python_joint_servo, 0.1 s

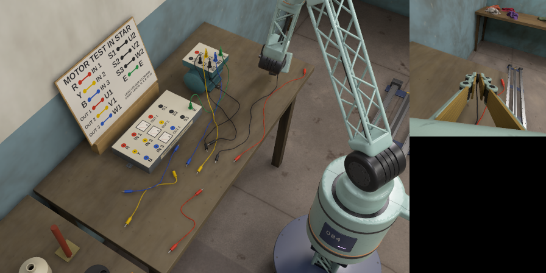R joints 113 35 136 -122 45 -9, -423 -556 895, -74 -21 -64, -27 96 0, 9. Torso joints 41. Base. Camera 1029 17 2281, -51 -35 -78, -55 83 -1
arm.servo_j([1.970, 0.618, 2.376, -2.136, 0.784, -0.160])
arm.gripper.move(0.009)
torso.move(0.041)
base.move(0.000, 0.000, 0.000)

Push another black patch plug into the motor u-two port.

arm.servo_j([1.895, 0.572, 2.334, -1.980, 0.757, -0.278])
arm.gripper.move(0.000)
